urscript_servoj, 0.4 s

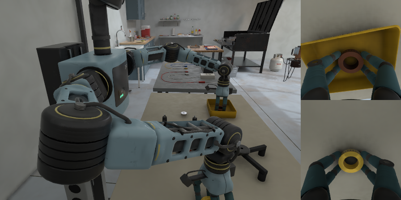R joints 111 70 -124 113 91 -74 -74, 429 -315 17, 0 0 -100, -42 91 0, 43, tips 19 -29 131, 19 30 131, -19 32 131, -19 -31 131. L joints 98 43 -115 68 -76 75 100, 574 316 19, 0 0 -100, 21 98 0, 44, tips 19 30 130, 19 -31 131, -19 -31 131, -19 31 131. Torso joints 686. Base. Camera 328 -699 474, -13 92 -38, 99 13 -2
servoj([1.9341, 1.2133, -2.1637, 1.9636, 1.5936, -1.2909, -1.2960]) # right
rq_move(156) # right
set_thumb([0.019, -0.029, 0.131]) # right
set_index([0.019, 0.030, 0.131]) # right
set_middle([-0.019, 0.032, 0.131]) # right
set_ring([-0.019, -0.031, 0.131]) # right
servoj([1.7188, 0.7439, -2.0085, 1.1866, -1.3337, 1.3036, 1.7444]) # left
rq_move(154) # left
set_thumb([0.019, 0.030, 0.130]) # left
set_index([0.019, -0.031, 0.131]) # left
set_middle([-0.019, -0.031, 0.131]) # left
set_ring([-0.019, 0.031, 0.131]) # left
set_torso([0.686])
set_base([0.000, 0.000, 0.0000])

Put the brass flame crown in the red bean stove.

servoj([1.9326, 1.2113, -2.1630, 1.9604, 1.5947, -1.2895, -1.2971]) # right
rq_move(201) # right
set_thumb([0.019, -0.011, 0.125]) # right
set_index([0.019, 0.001, 0.121]) # right
set_middle([-0.019, 0.001, 0.121]) # right
set_ring([-0.019, -0.003, 0.122]) # right
servoj([1.7634, 0.7561, -1.9967, 1.2048, -1.3287, 1.3520, 1.7444]) # left
rq_move(112) # left
set_thumb([0.019, 0.040, 0.130]) # left
set_index([0.019, -0.040, 0.131]) # left
set_middle([-0.019, -0.039, 0.131]) # left
set_ring([-0.019, 0.040, 0.131]) # left
